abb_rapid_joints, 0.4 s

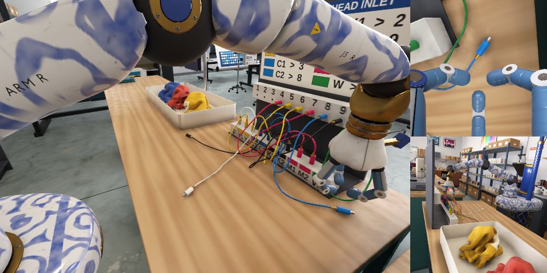R joints 11 62 -4 47 10 67 123, 697 -116 889, 8 8 -99, -75 -65 -11, 24, tips 0 -20 133, 17 10 132, -17 10 132. Torso joints 528. Base. Camera 291 -282 1190, 41 80 -44, 88 -47 -3
MoveAbsJ [11.1,62.2,-3.6,47.4,9.6,67.3,122.7], vmax, fine, tool0;
g_MoveTo 23.8;
Set_thumb [0.0,-20.3,132.8];
Set_index [17.2,9.8,132.4];
Set_middle [-17.0,9.7,132.4];
Set_torso [528.1];
Set_base [0.0,0.0,0.0];

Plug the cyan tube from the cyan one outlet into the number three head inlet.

MoveAbsJ [11.0,65.4,-3.8,43.5,9.8,67.3,123.4], vmax, fine, tool0;
g_MoveTo 23.7;
Set_thumb [0.0,-19.4,132.6];
Set_index [17.2,9.4,132.4];
Set_middle [-17.1,9.8,132.3];
Set_base [0.0,-0.1,0.0];
